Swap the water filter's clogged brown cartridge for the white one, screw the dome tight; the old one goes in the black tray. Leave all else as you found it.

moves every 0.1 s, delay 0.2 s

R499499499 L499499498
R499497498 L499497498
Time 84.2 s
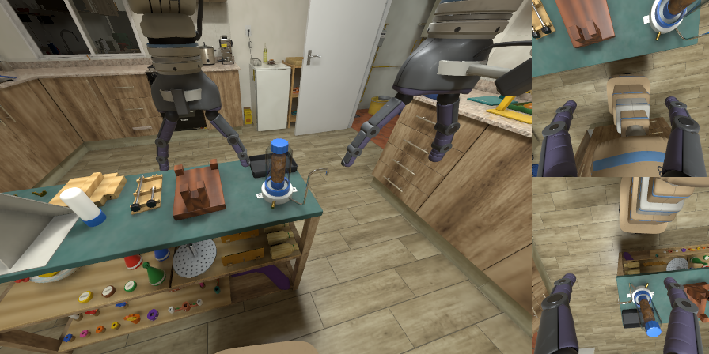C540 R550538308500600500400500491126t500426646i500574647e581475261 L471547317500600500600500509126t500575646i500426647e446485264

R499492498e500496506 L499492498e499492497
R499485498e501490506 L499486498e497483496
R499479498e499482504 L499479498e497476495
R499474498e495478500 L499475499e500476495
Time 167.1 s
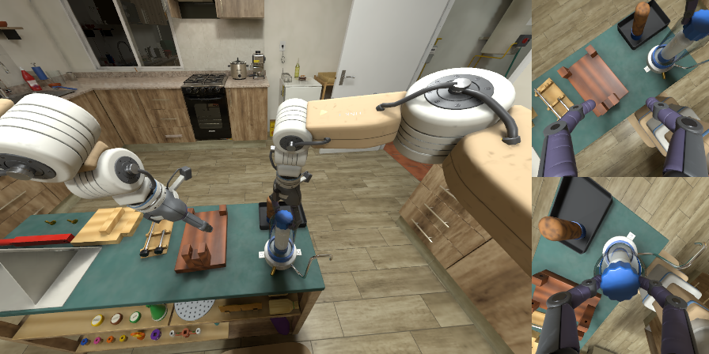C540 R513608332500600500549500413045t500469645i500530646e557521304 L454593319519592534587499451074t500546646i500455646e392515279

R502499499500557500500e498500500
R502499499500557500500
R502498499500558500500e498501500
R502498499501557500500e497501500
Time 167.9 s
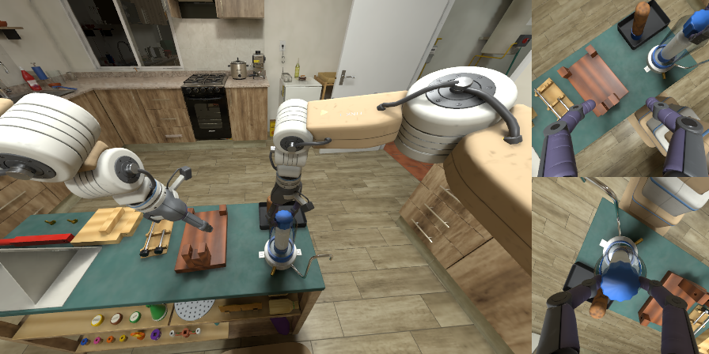C540 R513608332500600500410500457045t500469645i500530646e557521304 L454593319519592534587499451074t500546646i500455646e392515279

R502498499500553500500e497501500
R502498499500546500500
R502498499500538499500e496497498
R502498499500533500500
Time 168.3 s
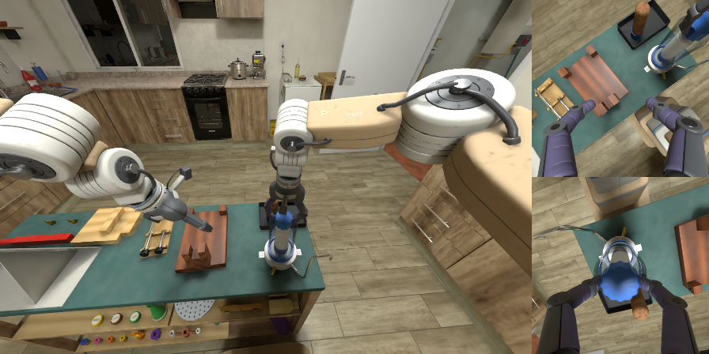C540 R513609332500600500406500534045t500469645i500530646e557521304 L454593319519592534587499451074t500546646i500455646e392515279

R502498499500526500500
R502498499500520500500
R502498499500513499500
hold
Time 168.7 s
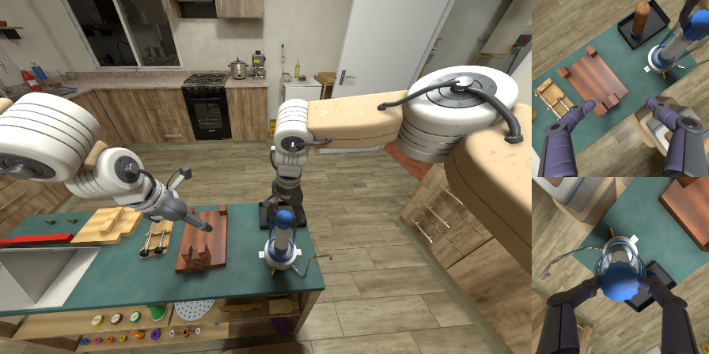C540 R513608332500600500430500571045t500469645i500530646e557521304 L454593319519592534587499451074t500546646i500455646e392515279

hold
R500498497500503500500t500531489i500455479
R500499497500504500500t500511498i500483496
Rt500499500i500501500
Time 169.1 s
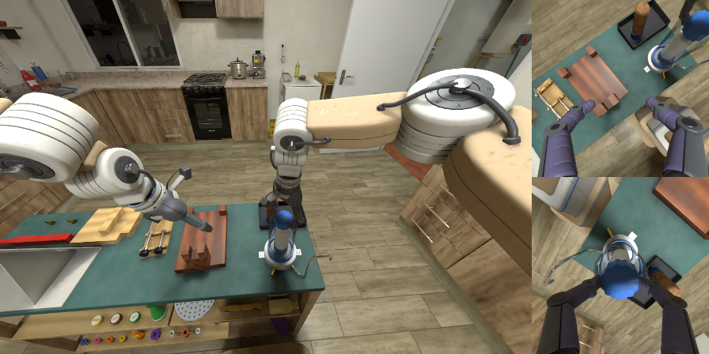C540 R513608332500600500437500577045t500469645i500530646e557522304 L454593319519592534587500451074t500546646i500455646e392515278

R500498497499504500500t500497500i500503500
R499496497t500495500i500504500e496496498
R500494498t500486500i500514500e496492497
R501488498500501500500i500515500e497489496
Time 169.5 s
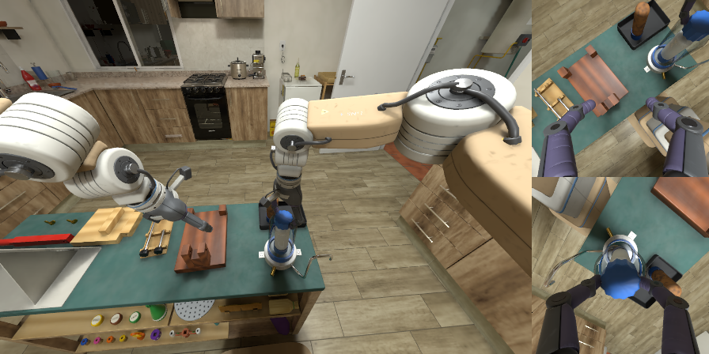C540 R513608332500600500439500579050t500467645i500533647e557522304 L454593319519592534587500451074t500546646i500455646e392515279

R502483498t500492500i500510500e499489496
R505478496i500503500e503485495
R509475494i500499500
R514473491e513479493
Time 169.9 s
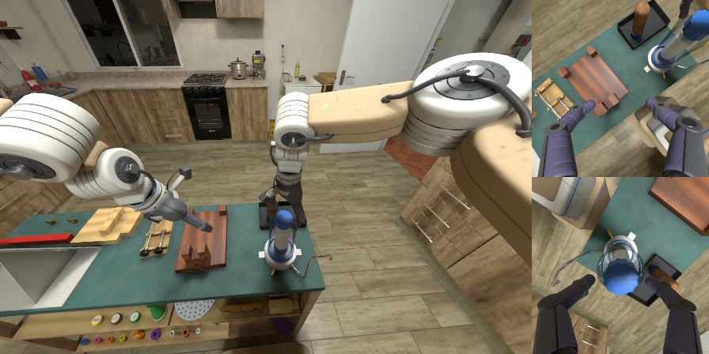C540 R513604332500600500441500580075t500454646i500546647e557517303 L454593319519592534587499451074t500546646i500455646e392515279

R518473488e517478492
R520475487e519480492
R518479488
R513484491
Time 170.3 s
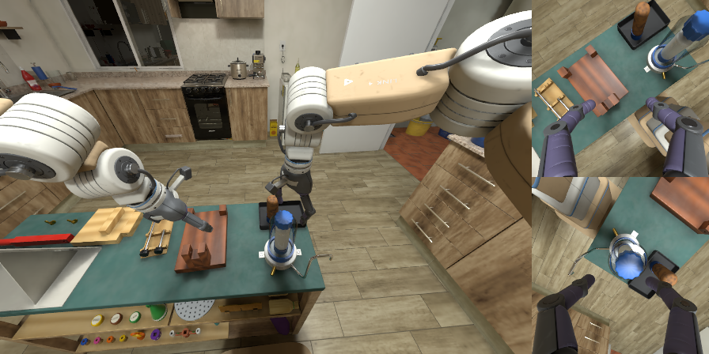C540 R518594329500600500441500580075t500454646i500545647e563509300 L454593319519592534587499451074t500546646i500455646e392515279

R508490494
R505495496
R502498498
hold
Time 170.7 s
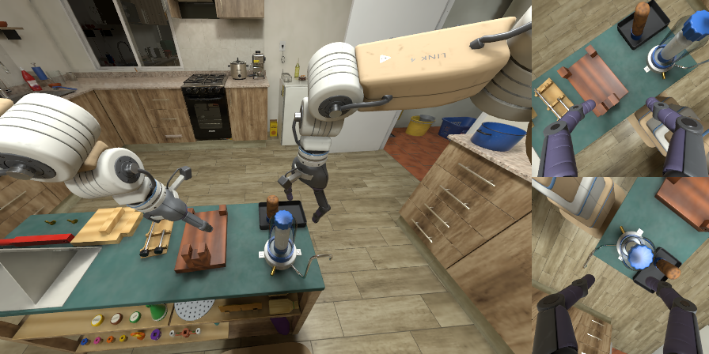C540 R523587326500600500441500580075t500454646i500545647e569504298 L454593319519592534587499451074t500546646i500455646e392515279

hold
R499500499500498500500
R498502500500496500500
R495504502500492500500
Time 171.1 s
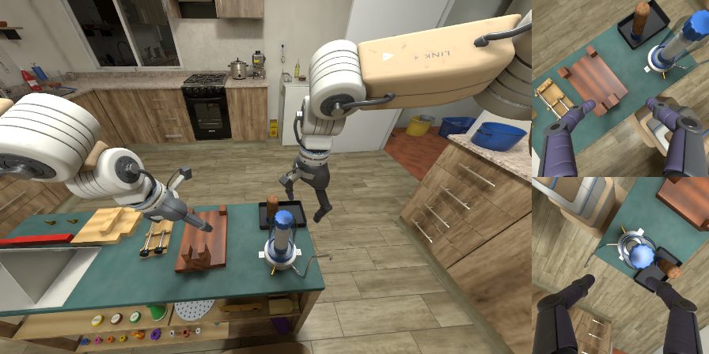C540 R524587326500600500441500580075t500454646i500545647e569504298 L454593319519592534587499451074t500546646i500455646e392515279

R492506504500489500500
R490508505500486500500
R488509506500483500500
R488510507501482500500
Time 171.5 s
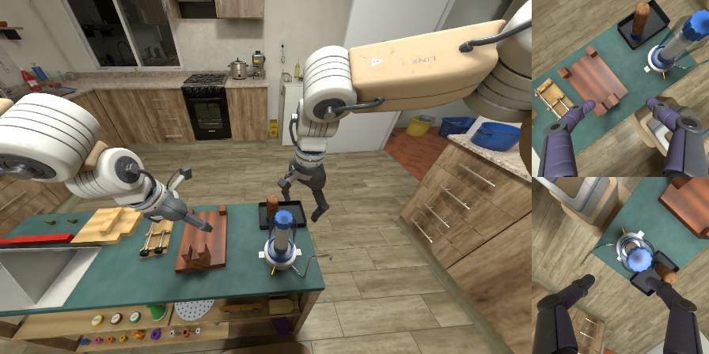C540 R522589327500600500433501574075t500454646i500545647e566505298 L454593319519592534587500451074t500546646i500455646e392515279

R488510507501483501500
R489508506501485501500
R491507505500487500500
R494505503500490500500
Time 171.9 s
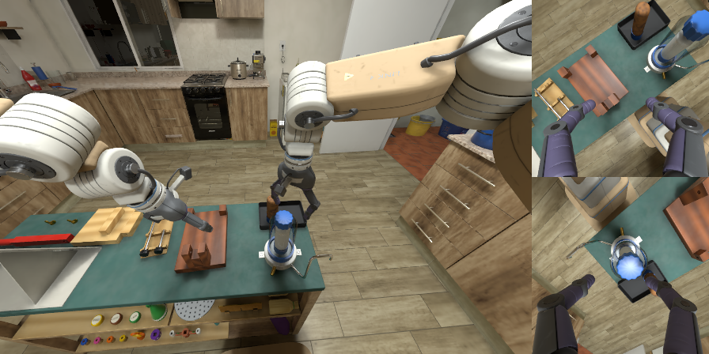C540 R517594330500600500417500556075t500454646i500545647e560507299 L454593319519592534587500451074t500546646i500455646e392515279

R497503501500494500500
R499500500
hold
hold
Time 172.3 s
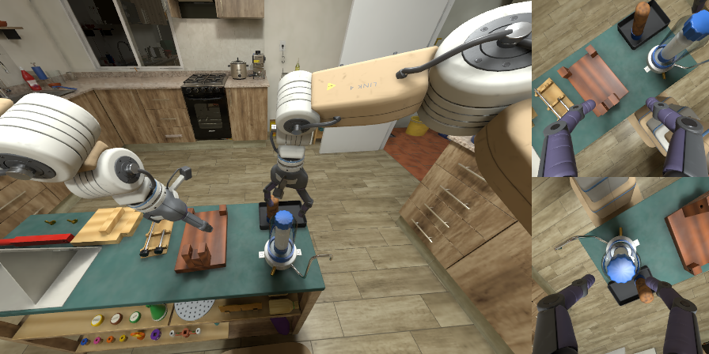C540 R513596332501600500410501543075t500454646i500545647e555509299 L454593319519592534587499451074t500546646i500455646e392515279

hold
R501504498t500505501i500495500
R501509498
R501515499t500505500i500495500
R501519499t500504500i500495500
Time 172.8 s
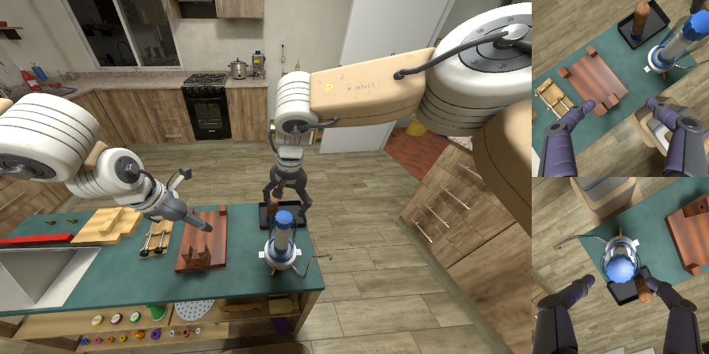C540 R513597332501600500409501542073t500455646i500545647e555510299 L454593319519592534587499451074t500546646i500455646e392515279

R501519499t500505500i500495500
R501516498t500505500i500495500
R501511498t500505500i500495500e498506502
R501507498t500505500i500495500
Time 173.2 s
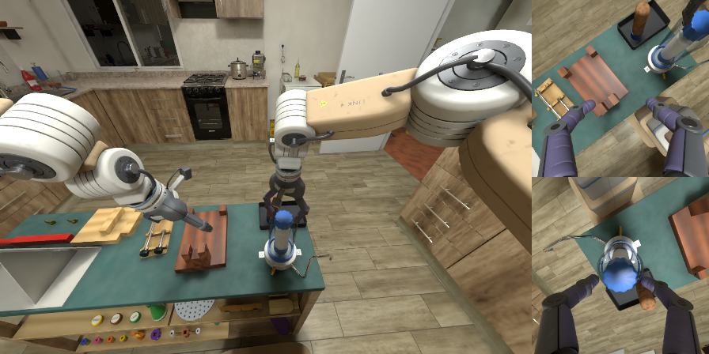C540 R513604332501600500409501543061t500461646i500538647e555514301 L454593319519592534587499451074t500546646i500455646e392515279

R501502499t500505500i500495500
Rt500505500i500495500
Rt500501500i500499500
Rt500516496i500478494
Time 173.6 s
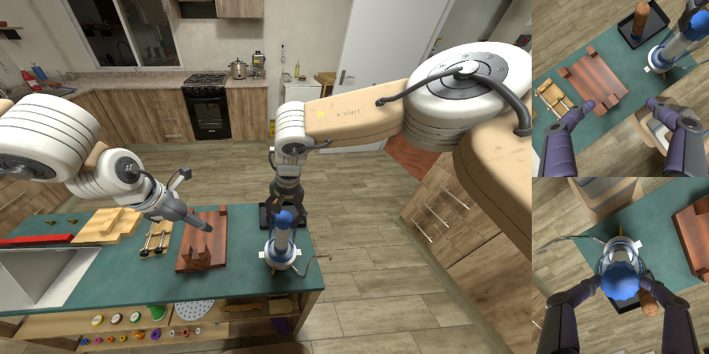C540 R513608332501600500409501543050t500467646i500533647e554516302 L454594319519592534587500451074t500546646i500455646e392515279

Rt500531488i500457481
Rt500541480i500445468
R501499499
R501499499501501501500t500541481i500446468
R500499499501508500500t500540481
R500499499500516500500
R500499499500519500500
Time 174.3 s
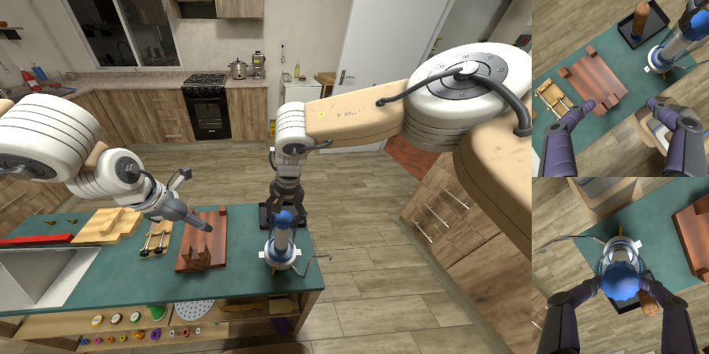C540 R513609332500600500410500543045t500470645i500531646e555516302 L454594319519592534587500451074t500546646i500455646e392515279

R500499499500519500500
R499499498500516500500
R498499497500514500500
R498499496500510501500
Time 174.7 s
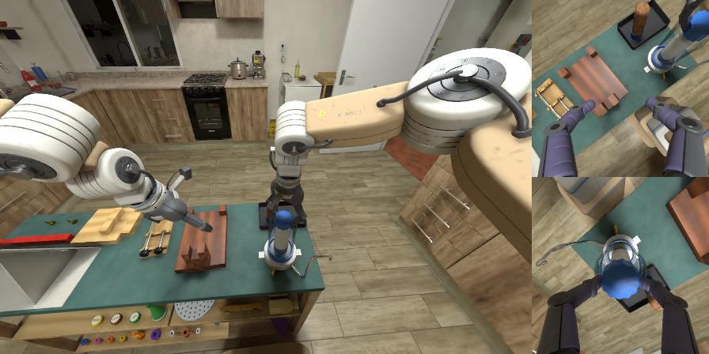C540 R513609332501600500420500559044t500470645i500530646e555517302 L454594319519592534587500451074t500546646i500455646e392515279

R497499495499506501500
hold
hold
R496499495499502500500t500531488i500456480
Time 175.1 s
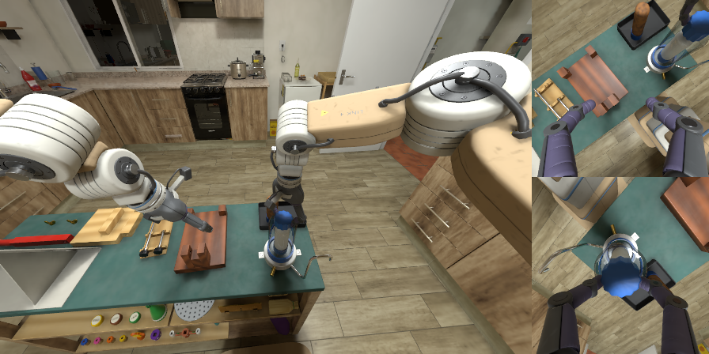C540 R514609333500600501426500567043t500470645i500530646e556518302 L454593319519592534587500451074t500546646i500455646e391515278

R496499495499501500500t500511497i500483496
R496499495500500500500t500499500i500501500
R496498495t500497500i500503500
R497496495499501500500t500496500i500505500
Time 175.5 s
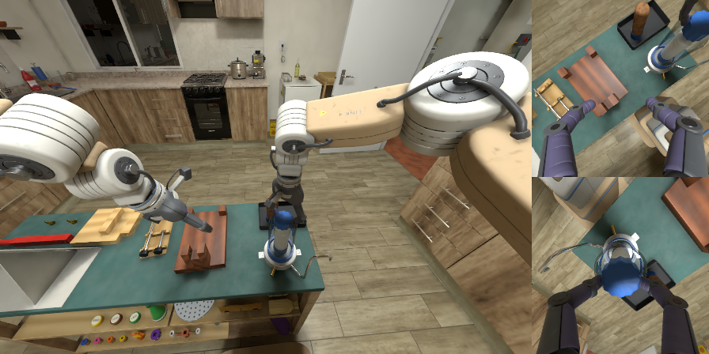C540 R514608333500600501425500566045t500469645i500531646e555518302 L454593319519592534587500451074t500546646i500455646e391515278

R499493497t500487500i500514500
R501488499t500485500
R502483499t500490500i500509500
R505479496t500498500i500503500
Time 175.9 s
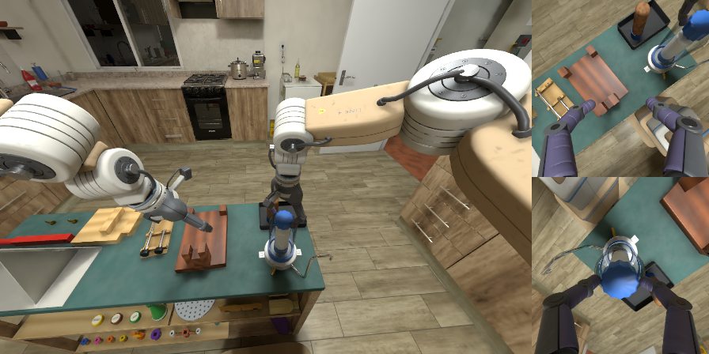C540 R513607332501600500425500566063t500460646i500539646e555517303 L454593319519592534587499451074t500546646i500455646e392515279

R509475493e509483494
R515474491e515480493
R519473488
R520475487
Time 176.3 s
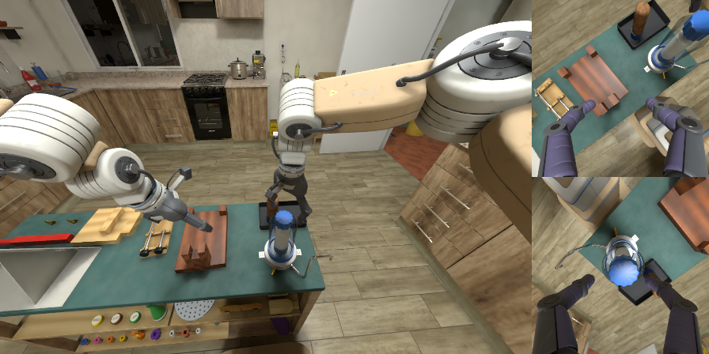C540 R515598331500600500425500567075t500454646i500545646e558512301 L454593319519592534587499451074t500546646i500455646e392515279

R518479488
R513485491
R508490494
R504495497
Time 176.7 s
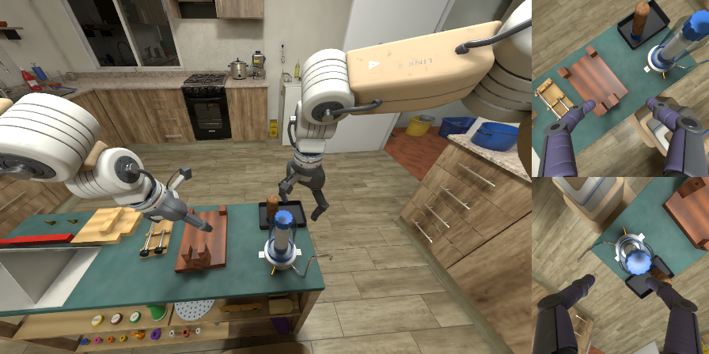C540 R522589327500600500425500567074t500454646i500545646e566504298 L454593319519592534587499451074t500546646i500455646e392515279

hold
hold
hold
hold
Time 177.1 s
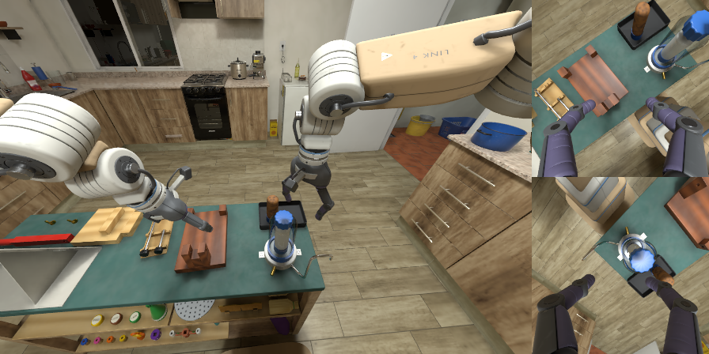C540 R524587326500600500425500567074t500454646i500545646e569503297 L454593319519592534587499451074t500546646i500455646e392515279

hold
hold
hold
hold
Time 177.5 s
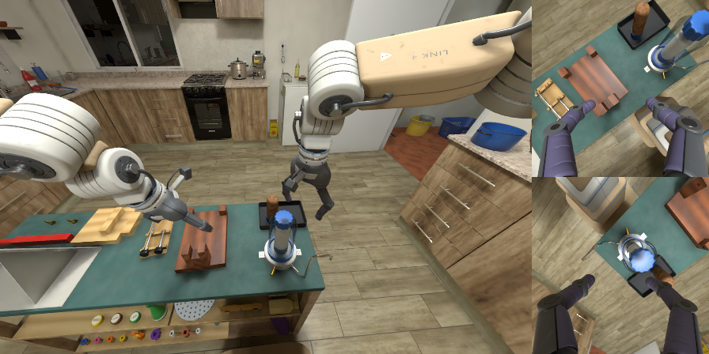C540 R524587326501600500425501567074t500454646i500545646e568503297 L454593319519592534587500451074t500546646i500455646e392515279

hold
